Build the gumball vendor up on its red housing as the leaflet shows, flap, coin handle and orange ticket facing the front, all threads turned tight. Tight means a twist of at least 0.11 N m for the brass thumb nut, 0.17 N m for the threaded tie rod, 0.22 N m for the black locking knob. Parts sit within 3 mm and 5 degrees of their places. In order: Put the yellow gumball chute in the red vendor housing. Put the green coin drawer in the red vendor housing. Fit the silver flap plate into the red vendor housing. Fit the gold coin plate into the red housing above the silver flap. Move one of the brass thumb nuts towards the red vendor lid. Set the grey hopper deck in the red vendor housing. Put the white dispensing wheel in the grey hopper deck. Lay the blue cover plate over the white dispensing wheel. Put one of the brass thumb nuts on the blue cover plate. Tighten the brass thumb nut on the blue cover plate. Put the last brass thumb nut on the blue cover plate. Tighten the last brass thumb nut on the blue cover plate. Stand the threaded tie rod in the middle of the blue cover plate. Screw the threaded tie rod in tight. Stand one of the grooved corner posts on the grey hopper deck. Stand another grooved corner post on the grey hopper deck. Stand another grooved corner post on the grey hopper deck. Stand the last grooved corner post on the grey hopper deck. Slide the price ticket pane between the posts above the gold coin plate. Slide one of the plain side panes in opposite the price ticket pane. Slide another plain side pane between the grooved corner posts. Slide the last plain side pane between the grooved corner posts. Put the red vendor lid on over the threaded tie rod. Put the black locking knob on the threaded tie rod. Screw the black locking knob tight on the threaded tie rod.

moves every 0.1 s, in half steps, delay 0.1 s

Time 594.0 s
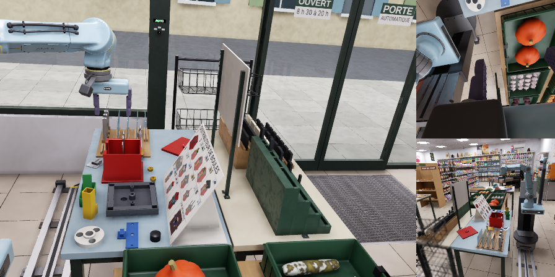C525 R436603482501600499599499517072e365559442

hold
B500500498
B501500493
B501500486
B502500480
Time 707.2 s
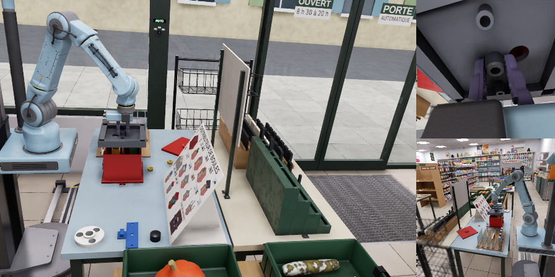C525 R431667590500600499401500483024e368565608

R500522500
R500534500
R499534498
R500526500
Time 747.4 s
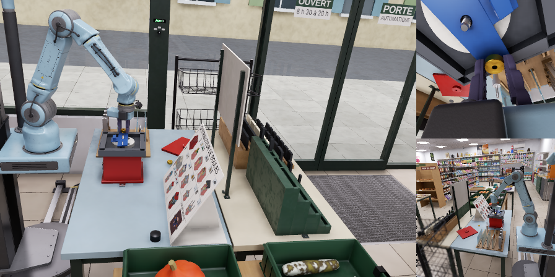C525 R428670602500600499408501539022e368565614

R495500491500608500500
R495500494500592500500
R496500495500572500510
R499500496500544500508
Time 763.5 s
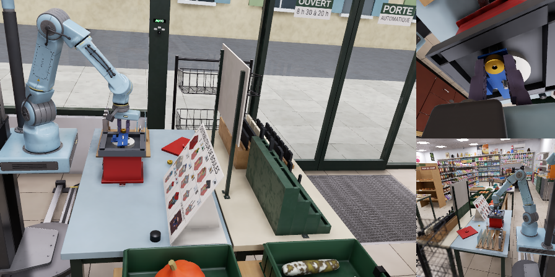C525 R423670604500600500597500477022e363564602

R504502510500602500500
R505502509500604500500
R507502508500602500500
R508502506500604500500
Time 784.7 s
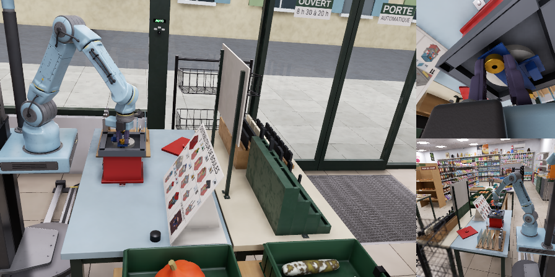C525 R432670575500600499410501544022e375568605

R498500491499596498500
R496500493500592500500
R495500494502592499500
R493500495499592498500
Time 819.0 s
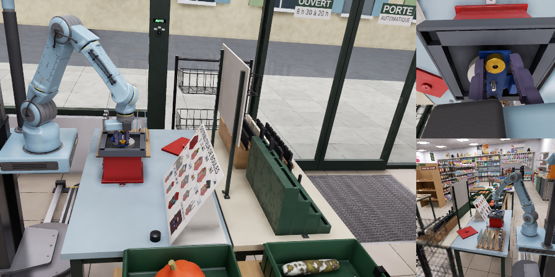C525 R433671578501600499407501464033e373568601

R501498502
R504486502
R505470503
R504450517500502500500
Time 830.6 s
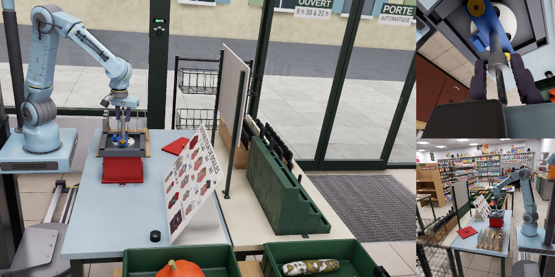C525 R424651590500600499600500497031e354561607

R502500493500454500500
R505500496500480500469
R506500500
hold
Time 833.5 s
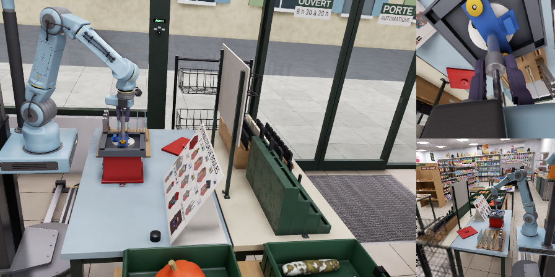C525 R430651589500600499406501535024e361563612

R495500491502604499500
R493500492502602499500
R493500495500590500500
R495500497500572500510
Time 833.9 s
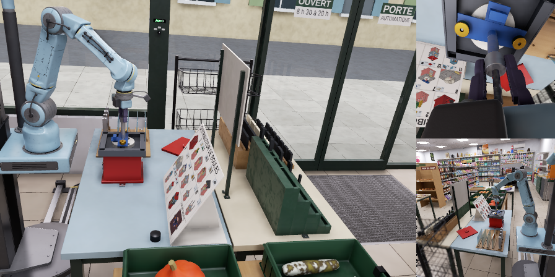C525 R429651587500600499456501590024e361562613

R496500495500546500507
R498500494500518500500
R502500496500490500500
R506500498500462500500
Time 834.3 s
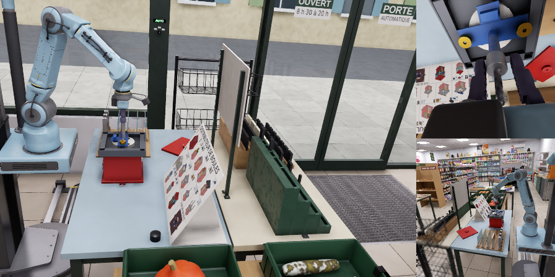C525 R428651586500600499482501598031e361562613

R508500503500434500500
R509500508499412498500
R511500509499400498500
R509500511500394500500
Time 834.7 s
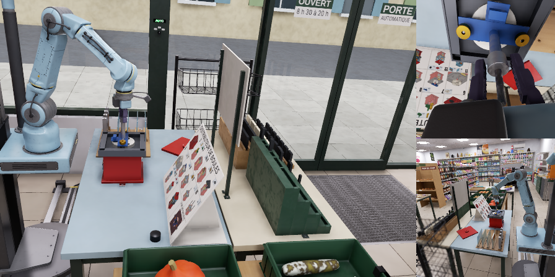C525 R430651587501600499434502575031e362563612

R508500512500392500500
R505500515500392500500e497500487
R500500516498394501500
R498500513498394501500
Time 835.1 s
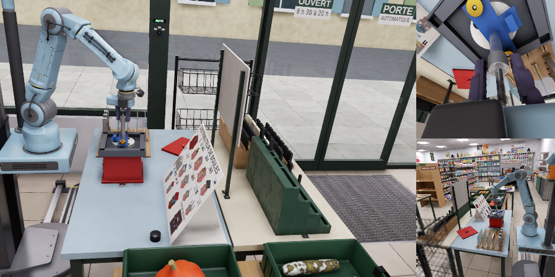C525 R432651590501600499400501504031e361563610

R496500514500396500500
R492500512500398500500
R491500511500398500500
R489500509500398500500
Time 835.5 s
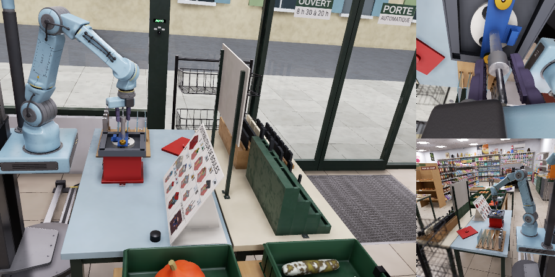C525 R430651592501600500426501432031e359562609

R487500506500396500500
R485500505499398498500
R489500502499400498500
R487500498498402501500
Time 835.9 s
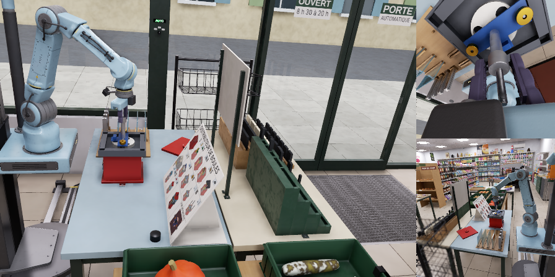C525 R428652594501600500486500401031e357562609

R486500496498402501500
R488500495500402500500
R489500491500404500500
R491500489500404500500
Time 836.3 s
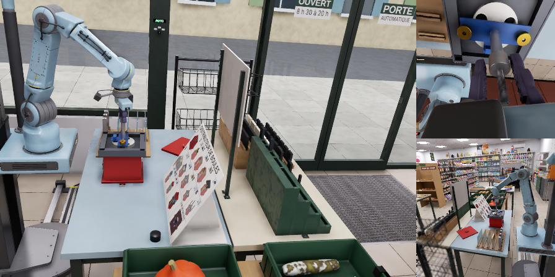C525 R425652593500600500556500417031e355561609

R494500490500404500500
R495500488500406500500
R498500489500412500500
R499500490500424500500
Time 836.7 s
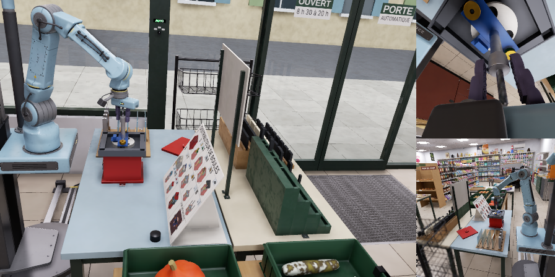C525 R424652590500600499599500483031e354561607

R501500492500444500500
R503500495502470499500
R506500500502492499469
hold
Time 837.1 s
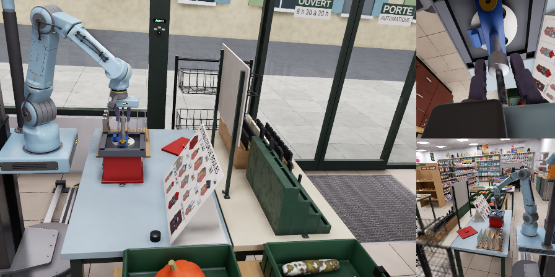C525 R424652589500600500598500517031e355561606

hold
hold
hold
hold
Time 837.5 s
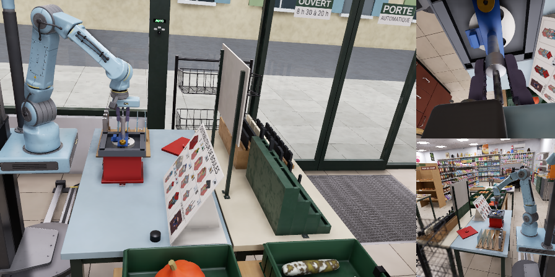C525 R425652589500600500599500517024e355561606

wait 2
R498500501498524501500
R497498503498550501500
R498498507500574500500
R499500508500590500500
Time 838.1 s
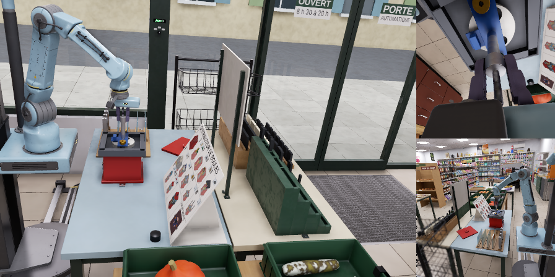C525 R425652590500600500600500493024e355561607

R502500509500600500500
R502500509500602500500
R504500507500600500500
R505500506500600500500
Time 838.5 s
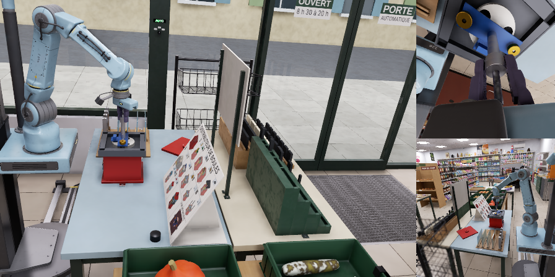C525 R426652592501600500570499428024e356561609

R507500505500602500500
R508500503500600500500e506502498
R507500502500600500500
R508500501500602500500
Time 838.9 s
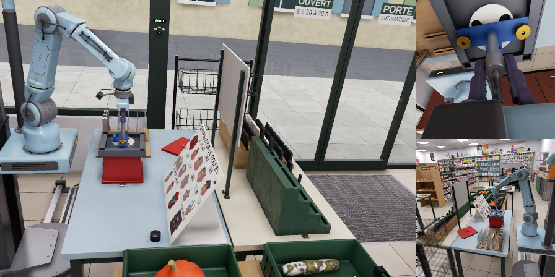C525 R428652593501600499502499400024e357562609

R509500498500604500500
R507500496502604499500
R507498496502604499500
R506500495502604499500
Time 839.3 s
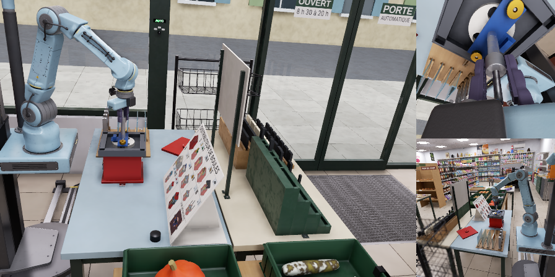C525 R430652592501600499432500427024e359562610

R505500493503604500500
R503500492503602500500
R501500492502602499500
R499500490502606499500
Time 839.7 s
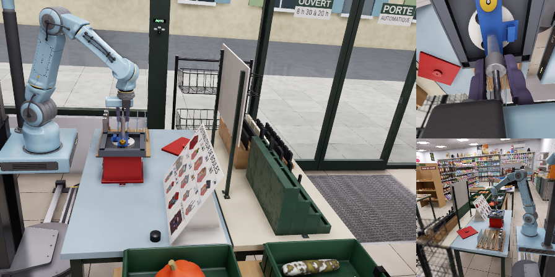C525 R431652590501600499400501496024e361563611

R498500491502602499500
R498500491502602499500
R495500491502604499500
R493500492500604497500
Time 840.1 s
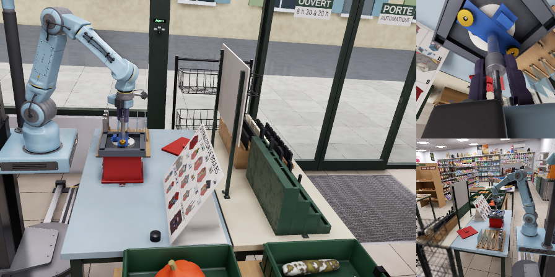C525 R430652588500600499427501568024e362563612

R493498495499590498500
R495498497500572500510
R496498495500546497507
R499500493499520498500
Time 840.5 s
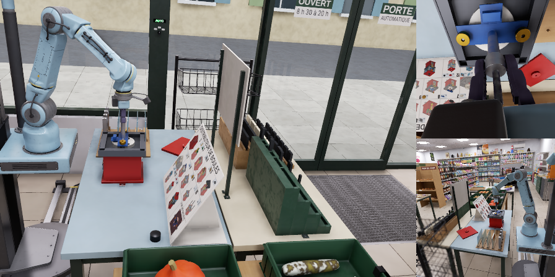C525 R428652587500600499479501598032e361562613

R502500496500490500500
R506502500500462500500
R508500503500434500500
R510500505498412501500
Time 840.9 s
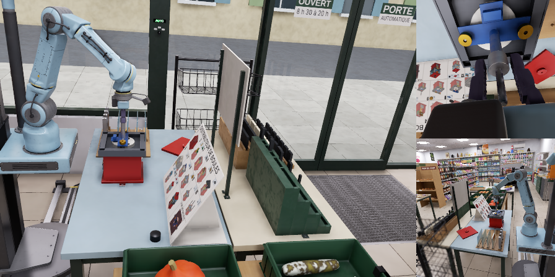C525 R429652586501600499464501593031e361563613

R511500509498400501500
R508500512500396500500
R508500512500394500500
R505500515500392500500e497500487
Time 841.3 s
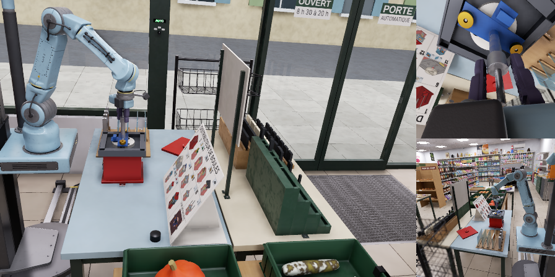C525 R431652588501600499410501544031e362563612

R502500514500392500500
R498500513500392500500
R496500514498396501500
R492500512498398501500
